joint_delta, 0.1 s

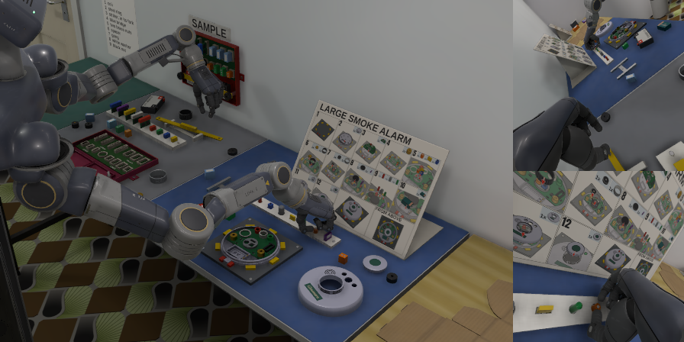R joints 12 67 -75 49 37 -53 43, 707 -85 10, 5 0 -100, 100 2 5, 6, tips 18 32 106, 18 62 108, 6 43 74, -10 40 66, -21 39 59. L joints 60 72 -52 48 87 -96 -78, 527 457 115, 0 0 -100, -49 87 0, 12, tips 15 -28 124, 15 -65 125, 7 -44 74, -10 -40 66, -21 -39 59. Torso joints 552. Base. Camera 209 -1402 1070, 21 82 -53, 97 -25 -1

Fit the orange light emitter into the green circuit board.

R498496500496497505501499t500500500i500500500m500500500r500500499l500500500 L500500500500500500500499t500500500i499500500m500500499r500500500l500500500 B500500500
